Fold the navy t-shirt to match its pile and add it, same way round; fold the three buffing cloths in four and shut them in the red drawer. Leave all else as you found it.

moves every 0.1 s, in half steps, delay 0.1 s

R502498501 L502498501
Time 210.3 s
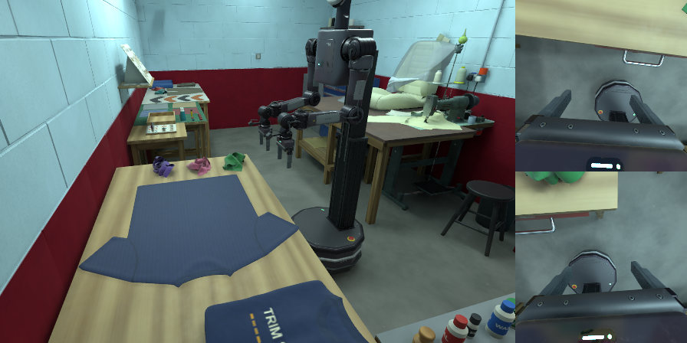C525 R510654671500600500470500595110e587587718 L532643583500600500470500595110e619587611

R501498503500498500500 L502498501500502500500
R501498503500496500496 L503498502500504500496
R499498506500490500500 L508500502500510500500
R497496510500484500494 L511500502500518500494
R495494516500476500500 L514500504500524500500
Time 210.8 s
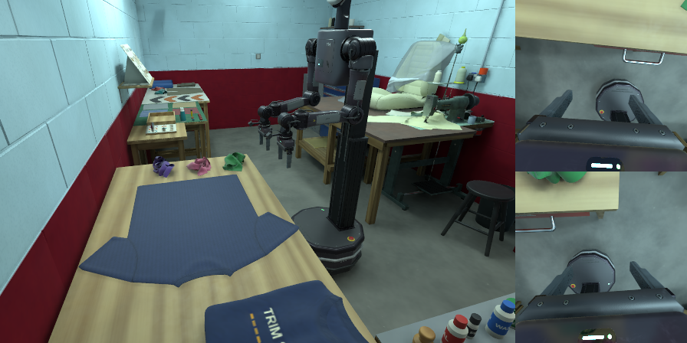C525 R510654672500600500466500594106e587587718 L533643583500600500473500596106e619587611

R494492518500470500495 L516500505500530500495
R492492518500466500500 L518500506500534500500
R491492520500466500494 L519500504500536500494
R491492520499466502500 L519500504500536500500
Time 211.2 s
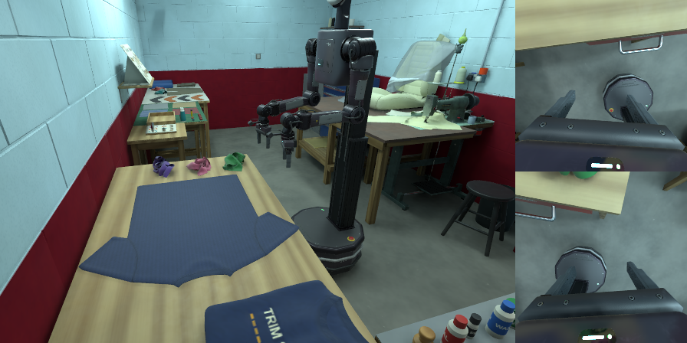C525 R508652675500600500447500585095e587587719 L536643584500600500495500600095e622587612

R492492518499466502495 L519500504500536500495
R492492518500466500500 L519500504500536500500
R492490518500466500494 L520500505500536500494
R492492518500464500500 L520500505500536500500
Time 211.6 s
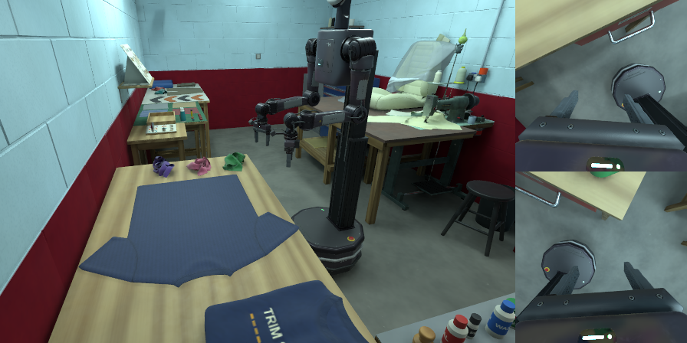C525 R506651679500600500426500568084e586587719 L540644584500600500523500597084e625587614

R493492519500464500495 L519500504500534500495
R493492519500466500500 L519500504500534500500
R491490520500466500494 L518500506500536500494
R489490519500466500500 L518500506502536501500
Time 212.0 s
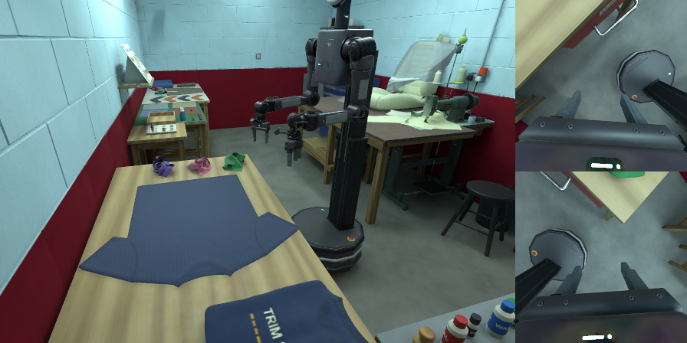C525 R504649683500600500411500545073e586587719 L544644585500600500548500587073e628587616

R492492518500466500494 L519500504502536501494
R492492518500466500500 L519500504500536500500
R492492518500466500495 L519500504500536500495
R492492518500464500500 L519500504500536500500
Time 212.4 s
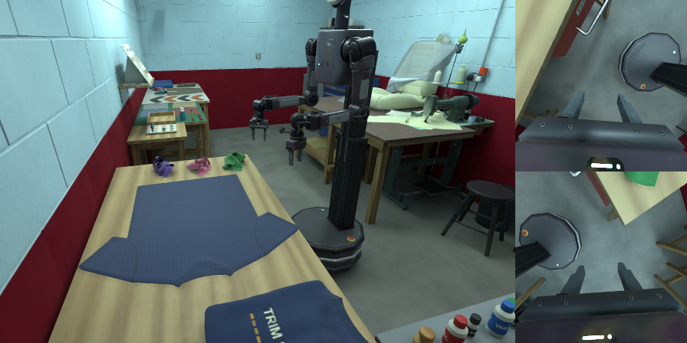C525 R501648688500600500402500520061e584587718 L547644586500600500571500570061e630586618

R492492518500466500495 L519500504500536500495
R492492518500466500500 L519500504500534500500
R493492519500466500496 L519500504500534500496
R494492518500470500500 L517500503500530500500
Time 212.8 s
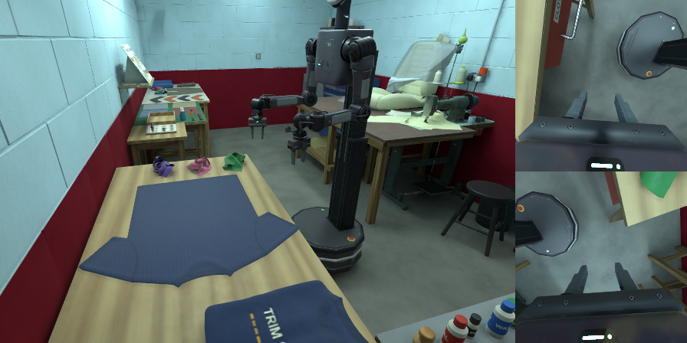C525 R499646691500600500400500494051e582587717 L551644587500600500587500549051e632586619

R495492513500476500500 L514500504500526500500
R495494509500482500500 L511500502500518500500
R498496508500490500500 L507500500500510500500
R500498504500496500500 L504500500500506500500
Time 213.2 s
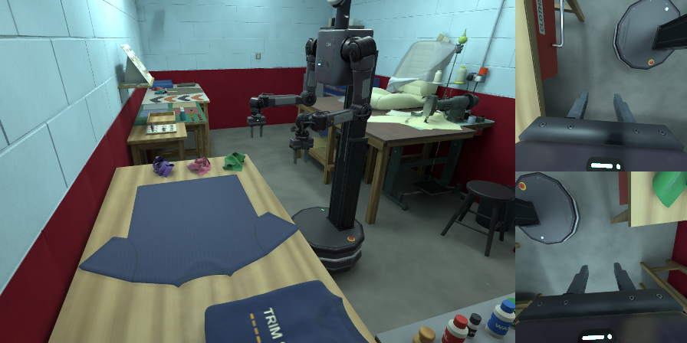C525 R497645694500600500403500474047e580587716 L554645588500600500595500530047e633586620

hold
hold
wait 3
R504498500 L503498502
hold
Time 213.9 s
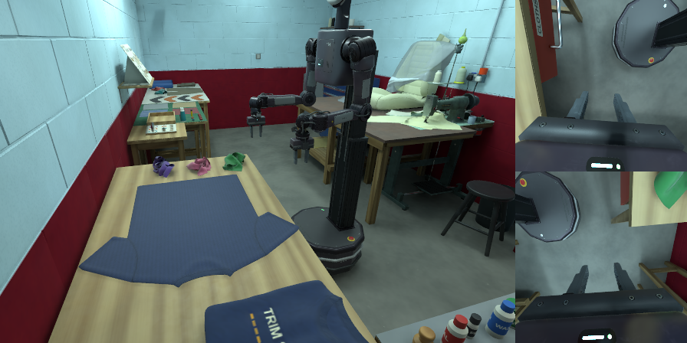C525 R497645695501600500404500473047e580587716 L554645588500600500596500528047e633586620

hold
hold
hold
B503504500
B508511500
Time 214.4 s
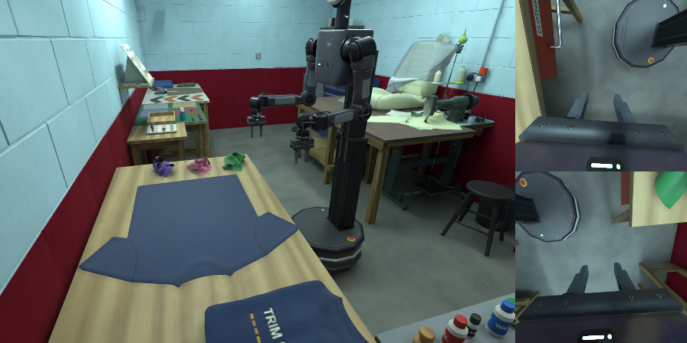C525 R497645695501600500404500473047e580587716 L554645588500600500596500528047e633586621

B514519500
L501502491 B519526500
R500498493502498501500 L501502491 B523533500
R502498497 B528539500
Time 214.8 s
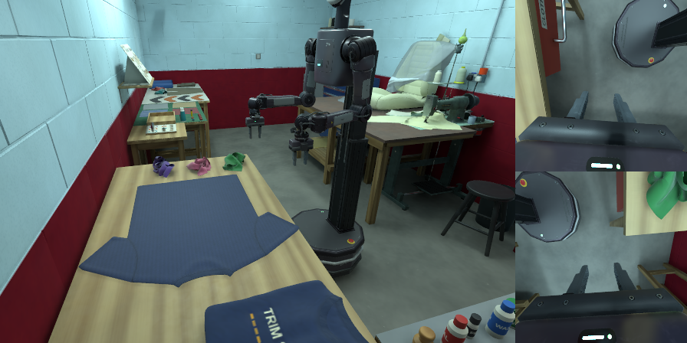C525 R494645687501600499404500473047e577587707 L551644579500600500596500528047e630586612

B531544501
B534548501
B536551500
B538553500
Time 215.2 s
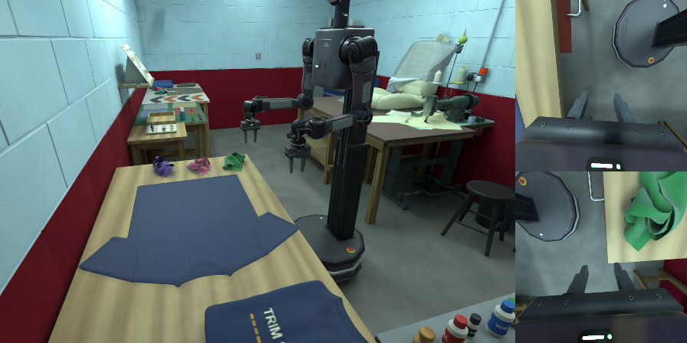C525 R487645664500600500404500472047e570587685 L544644557500600500596500528047e623586590

B539555500
B540555500
B540555500
B538553501
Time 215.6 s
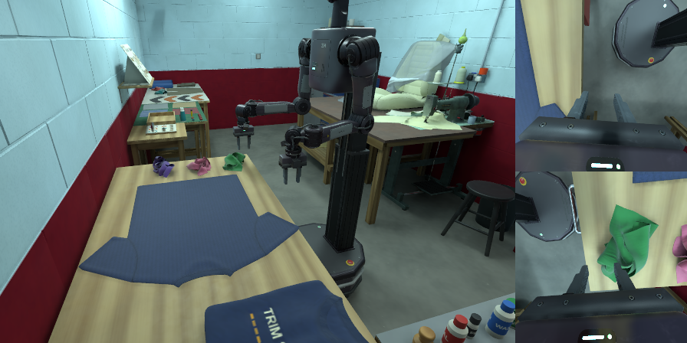C525 R478645636500600500404500472047e561587657 L535645529500600500596500528047e614586562

B536550501
B534547500
B531543500
B527538500
